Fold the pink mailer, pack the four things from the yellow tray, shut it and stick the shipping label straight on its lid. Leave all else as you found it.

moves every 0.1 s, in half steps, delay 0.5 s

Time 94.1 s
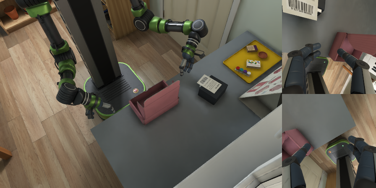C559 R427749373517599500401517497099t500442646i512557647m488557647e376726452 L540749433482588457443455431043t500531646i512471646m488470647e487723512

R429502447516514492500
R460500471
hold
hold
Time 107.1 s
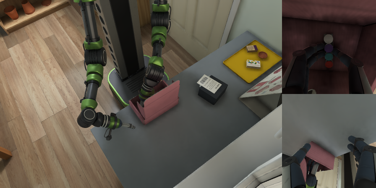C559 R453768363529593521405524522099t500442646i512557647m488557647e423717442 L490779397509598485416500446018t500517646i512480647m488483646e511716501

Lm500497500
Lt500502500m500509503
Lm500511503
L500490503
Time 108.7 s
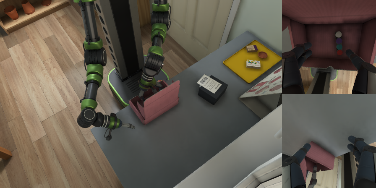C559 R453768363529593521406524522099t500442646i512557647m488557647e423717442 L496761406523597489411516457089t500554645i512448647m488447646e511718505

L643510596505566462500
L645512592501566467500
L648514590500568472500
L652516584498568476500
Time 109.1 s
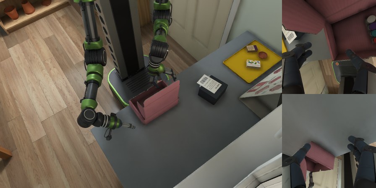C559 R453768363529593521406524522099t500442646i512557647m488557647e423717442 L516755423545588486411543486089t500554645i512448647m488447646e514722516

L653516580499570480500
L655518576499572483500
L657518572500574487500
L660518570502574490500
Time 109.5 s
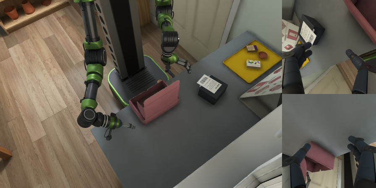C559 R453768363529593521406524522099t500442646i512557647m488557647e423717442 L539756437554578469422561518089t500554645i512448647m488447646e517726534

L662518565505576493500
L664516561506576495500
L664516558510578497500
L664514556515580496500
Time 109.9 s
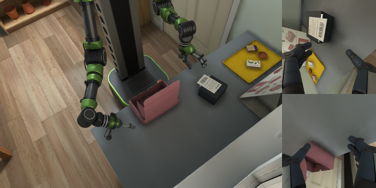C559 R453768363529593521406524522099t500442646i512557647m488557647e423717442 L563758449547572449442569543089t500554645i512448647m488447646e516727548

L666512552519582495500
L663512549523584494500
L662510544529584491500
L658506540531586487500
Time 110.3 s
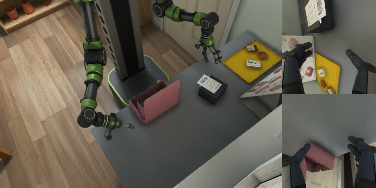C559 R453768363529593521406524522099t500442646i512557647m488557647e423717442 L587761459524571434468570564089t500554645i512448647m488447646e519727543

L657504535534588482500
L653502531536590475500
L651502528538592468500
L647502523542594460500
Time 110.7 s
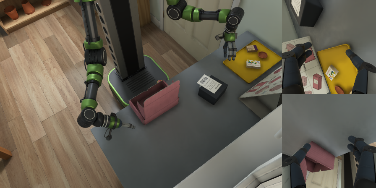C559 R453768363529593521405524522099t500442646i512557647m488557647e423717442 L613764467496577436502564577089t500554645i512448647m488447646e541723532

L646500521540594451500
L629502517537588448500
L601506512529576450500
L565508506521554459500
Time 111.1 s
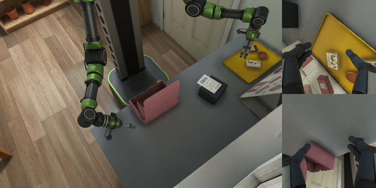C559 R454768363529593521405524522099t500442646i512557647m488557647e423717442 L638765473476587457544549575089t500554645i512448647m488447646e565710522

L535508502511532473500
L513504500504514486500
hold
hold
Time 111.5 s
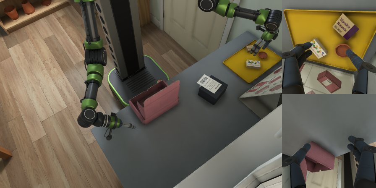C559 R454768363529593521405524522099t500442646i512557647m488557647e423717442 L661766478483598489585520549089t500554645i512448647m488447646e578697514

hold
hold
hold
L497498500
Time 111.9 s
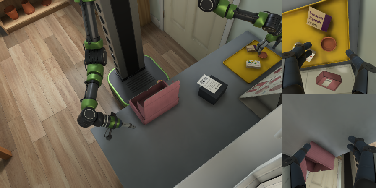C559 R454768363529593521405524522099t500442646i512557647m488557647e423717442 L670768479499600500596501528089t500554645i512448647m488447646e578697514

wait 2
L496518501t500494500i500505500m500506500
L494538500
L494552500t500494500i500505500m500506500
L494554500t500494500i500505500m500506500
L496544501t500494500i500505500m500505500
L496532501t500495500i500505500m500505500
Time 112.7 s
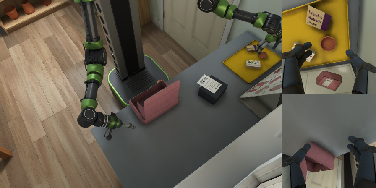C559 R454768363529593521405524522099t500442646i512557647m488557647e423717442 L670768478500600500596500528089t500554645i512448647m488447646e577698514

L497516503t500495500i500505500m500505500
Lt500495500i500505500m500505500
Lt500495500i500505500m500505500
Lt500495500i500505500m500505500
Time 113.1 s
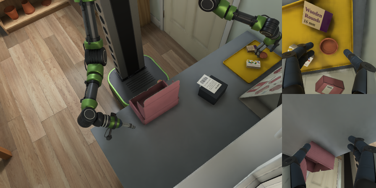C559 R454768363529593521405524522099t500442646i512557647m488557647e423717442 L669775478500600500596500528076t500547645i512453646m488454646e579696513

Lt500495500i500505500m500505500
Lt500495500i500505500m500505500
Lt500495500i500505500m500505500
Lt500495500i500505500m500505500
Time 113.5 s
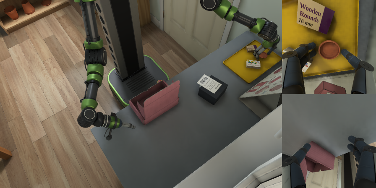C559 R454768363529593521405524522099t500442646i512557647m488557647e423717442 L669779478500600500596500528064t500540645i512458646m488460646e580694512

Lt500501500i500505500m500500501
L496498501t500498500i500501500m500501500
L489486499502504499500t500494499i500503500m500504500
L478470495503508497500t500490498i500504499m500506499
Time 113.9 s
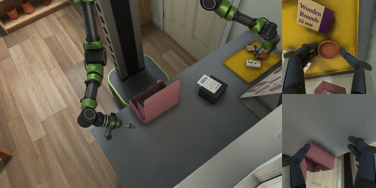C559 R454768363529593521405524522099t500442646i512557647m488557647e423717442 L669779478500600500596500528055t500536645i512463646m488465646e580694512

L450454490505518496500t500490498i500506499
L419442484507526496500i500507499m500508498
L384442477509536495500i500508499
L358444470510544494500
L342454468511548491500m500507499
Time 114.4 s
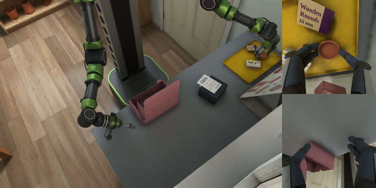C559 R454768363529593521405524522099t500442646i512557647m488557647e423717442 L669779478500600500596500528051t500534646i512466647m488467647e579695512

L335460468511548491500
L332466468509548489500
L332468468509546489500
L331472467507546489500
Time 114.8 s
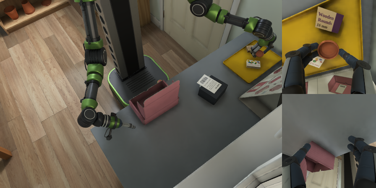C559 R454768363529593521405524522099t500442646i512557647m488557647e423717442 L659771476503600503599497516049t500532645i512466647m488467646e566708516

L331476467507544489500
L331480467505544491500
L333482465504542489500
L333484465502542490500
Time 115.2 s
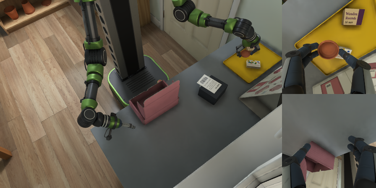C559 R453768363529593521405524522099t500442646i512557647m488557647e423717442 L634764470510599508599491489049t500532645i512466647m488467646e544720523

L331484464502542490500
L333486463501540492500
L333488460499540493500
L333488457498538494500
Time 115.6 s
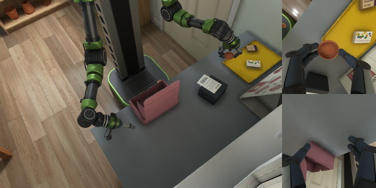C559 R453768363529593521405524522099t500442646i512557647m488557647e423717442 L607760465518598508593486465049t500532645i512466647m488467646e527726532

L333490457499538496500
L335490453497536497500
L334492448499536498500
L336492442498534501500
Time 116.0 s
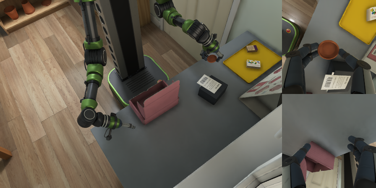C559 R453768363529593521405524522099t500442646i512557647m488557647e423717442 L581757459526596505581481445049t500532645i512466647m488467646e518727543

L337494436498532504500
L342494426499530508500
L347494417502526514500
L362496401504520520500
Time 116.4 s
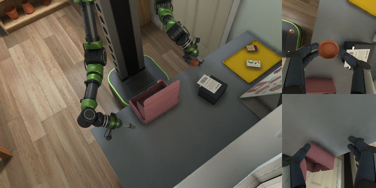C559 R453768363529593521405524522099t500442646i512557647m488557647e423717442 L554756451530595499567478429049t500532645i512466647m488467646e516727548

L382500387507514528500
L424512375511504535500
L467524374514494538500
L497536403511490532500
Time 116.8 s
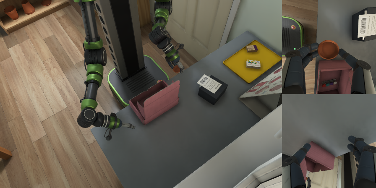C559 R453768363529593521405524522099t500442646i512557647m488557647e423717442 L532755443529595493555477420049t500532645i512466647m488467646e516727542

L510540440506490523500
L511532475
hold
L503506500
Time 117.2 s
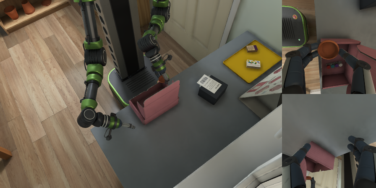C559 R453768363529593521405524522099t500442646i512557647m488557647e423717442 L509755424516599494548487413049t500532645i512466647m488467646e511724524

hold
hold
hold
hold
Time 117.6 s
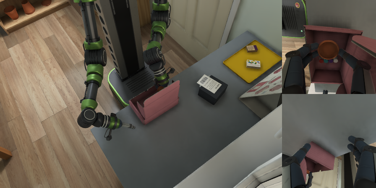C559 R453768363529593521405524522099t500442646i512557647m488557647e423717442 L508761411501600500553500416049t500532645i512466647m488467646e511720511

hold
L501498504
hold
L503500503
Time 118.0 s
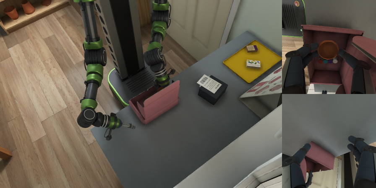C559 R453768363529593521406524522099t500442646i512557647m488557647e423717442 L509762411501600500554500416049t500532645i512466647m488467646e511720511

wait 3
L500524503
L498554501
L498584501
L500594500
L500578503
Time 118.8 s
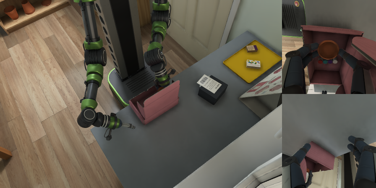C559 R453768363529593521405524522099t500442646i512557647m488557647e423717442 L509762411501600500554500416049t500532645i512466647m488467646e512720511

L500550503
L500522503498500501500
hold
hold
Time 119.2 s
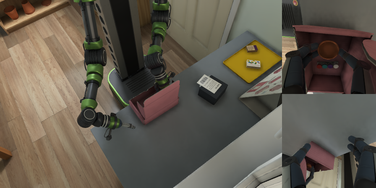C559 R453768363529593521405524522099t500442646i512557647m488557647e423717442 L509771411501600500554500416049t500532645i512466647m488467646e512721511

L501500502
hold
hold
Lt500496499i500504499m500504499
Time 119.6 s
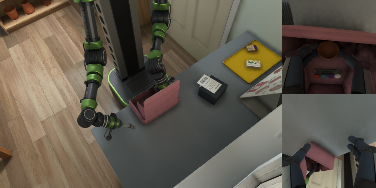C559 R453768363529593521405524522099t500442646i512557647m488557647e423717442 L509779411500600500554500416049t500532645i512466647m488467646e512721512

Lt500499500i500500501m500501500
Lt500501500i500498500m500498500
Lt500502500i500497500m500497500
L500502503t500504500i500496500m500496500
Lt500509500i500491500m500492500
Lt500516500i500481500m500481500
Lt500517500i500475499m500475499
Li500476498m500477498
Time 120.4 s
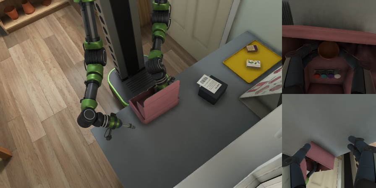C559 R453768363529593521405524522099t500442646i512557647m488557647e423717442 L509779411500600500554500416051t500534645i512465647m488467646e512721512

Li500483498m500483498
Lt500503500m500493499
Li500495499
L500490503i500504500m500504500
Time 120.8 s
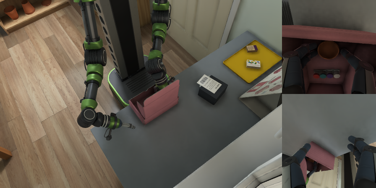C559 R453768363529593521405524522099t500442646i512557647m488557647e423717442 L509779411500600500554500416067t500543645i512458647m488459646e512721512

L500476503i500506501m500507501
L500450503502502499500i500507501
L497422505502504499500t500498500i500503501
L490392513503508495500t500492501i500506501m500506501
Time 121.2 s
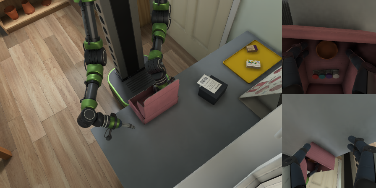C559 R453768363529593521405524522099t500442646i512557647m488557647e423717442 L509780411500600500554500416098t500553645i512437646m488439646e512721512

L483364527504514489500t500501500i500503500m500501500
L484348547506518485500t500503500
L491348570508518478500
L513368593508514475500
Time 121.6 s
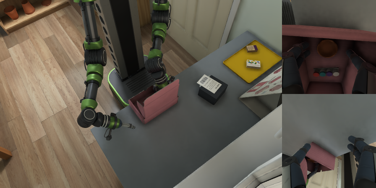C559 R453768363529593521405524522099t500442646i512557647m488557647e423717442 L509777411500600500554500416095t500555645i512442646m488444646e512721512

L543398613509506474500
L576432622509496477500
L604462621509486479500
L625486615507478484500
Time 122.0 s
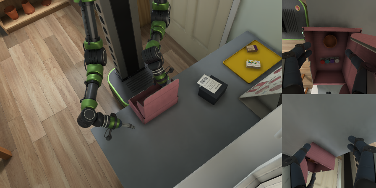C559 R453768363529593521405524522099t500442646i512557647m488557647e423717442 L507761413504600501549499413089t500553646i512446647m488447647e511721512

L638502606506472485500
L645514598505468488500
L648520590505466491500
L652526584503464495500
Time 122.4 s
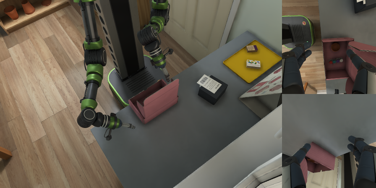C559 R453768363529593521406524522099t500442646i512557647m488557647e423717442 L512739430518598504543496410092t500555646i512446647m488446647e511723519

L655528579503464497500
L657532575502462499500
L658534571502462499500
L660534567500462500500
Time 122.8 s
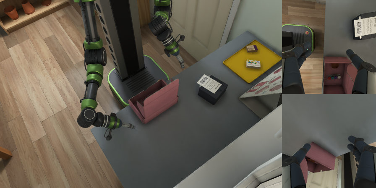C559 R453768363529593521406524522099t500442646i512557647m488557647e423717442 L532738447525596510555495416092t500555646i512446647m488446647e515726532

L660536564500462500500
L661536561498462501500
L662536560498462501500
L664536558497462503500
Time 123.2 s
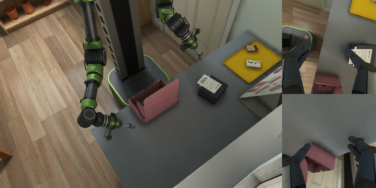C559 R453768363529593521406524522099t500442646i512557647m488557647e423717442 L556742460524596517570495429092t500555646i512446647m488446647e518727540

L664536556496462501500
L666538554496462501500
L666538552494464502500
L666538552494464502500
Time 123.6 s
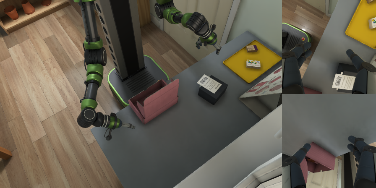C559 R453768363529593521406524522099t500442646i512557647m488557647e423717442 L581748470519596522583496445092t500555646i512446647m488446647e520727539

L667538550493464504500
L669538549491464502500
L672540549491466502500
L657538544491468502500
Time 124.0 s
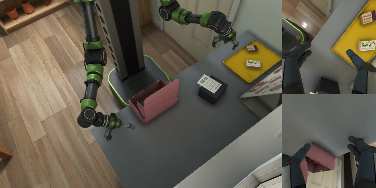C559 R453768363529593521406524522099t500442646i512557647m488557647e423717442 L607753478512597523593497463092t500555646i512446647m488446647e528726533

L625536537493474501500
L583528524494482500500
L544516512
L518506506
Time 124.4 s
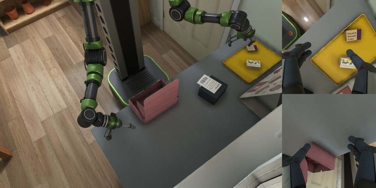C559 R453768363529593521405524522099t500442646i512557647m488557647e423717442 L633760486505597522598499482092t500555646i512446647m488446647e544721526

hold
hold
hold
hold
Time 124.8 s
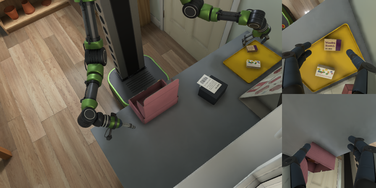C559 R454768363529593521405524522099t500442646i512557647m488557647e423717442 L654766492500598518600500498092t500555646i512446647m488446647e560713522

hold
L499500498
hold
hold
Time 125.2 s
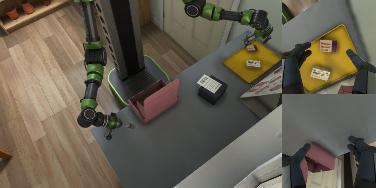C559 R454768363529593521405524522099t500442646i512557647m488557647e423717442 L657766492500598518600500499092t500555646i512446647m488446647e562712522

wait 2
L498520501t500496500i500504500m500505500
L498542501498498501500
L498558501t500496500i500505500m500505500
L498558501500496500500t500496500i500505500m500505500
L498548501t500496500i500505500m500505500
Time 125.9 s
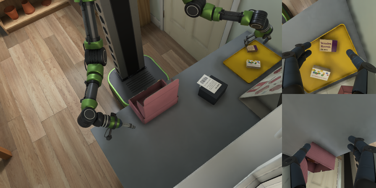C559 R454768363529593521405524522099t500442646i512557647m488557647e423717442 L657767492501598518600500499092t500555646i512446647m488446647e562712522

L497534500t500496500i500505500m500505500
L497520500t500496500i500505500m500505500
L498508501t500495500i500505500m500505500
Lt500495500i500505500m500505500
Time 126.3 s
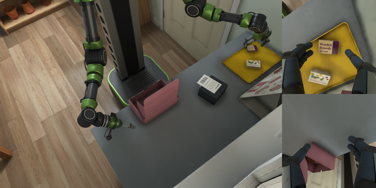C559 R454768363529593521405524522099t500442646i512557647m488557647e423717442 L657772492500598517600500500085t500552646i512450647m488450647e562712522

Lt500495500i500505500m500505500
Lt500495500i500505500m500505500
Lt500495500i500505500m500505501
Lt500495500i500505500m500505501
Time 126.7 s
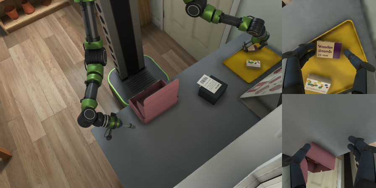C559 R454768363529593521405524522099t500442646i512557647m488557647e423717442 L657779492500598518600500501074t500547646i512456647m488456646e563711521

Lt500495500i500505500
Lt500499500i500501500m500501500
L498500501t500496499i500503499m500504500
L493486501t500493499i500506499m500507500
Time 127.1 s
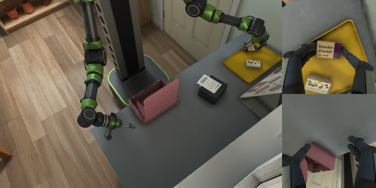C559 R453768363529593521405524522099t500442646i512557647m488557647e423717442 L657779492500598518600500501064t500541646i512462647m488457646e563711521

L480470498500502497500t500491499i500508499m500508500
L450452493502506493500t500493499
L413442487504512489500t500491498i500511498m500506499
L374442480504516486500
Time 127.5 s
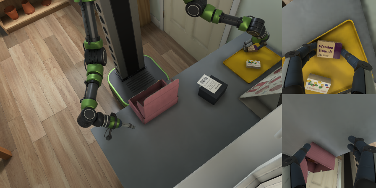C559 R453768363529593521405524522099t500442646i512557647m488557647e423717442 L657779492499598518600500501060t500538646i512464647m488457647e563711521

L349448475506518485500t500491499
L333458473504520483500i500511499
L328466469503520485500
L327472468503522485500
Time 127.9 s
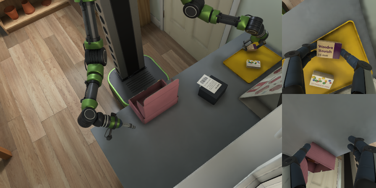C559 R454768363529593521405524522099t500442646i512557647m488557647e423717442 L653774491502598518600498499056t500536645i512464647m488462647e560713522

L330474465501522486500
L329476464501522489500
L330478459499524490500
L331482457499524490500
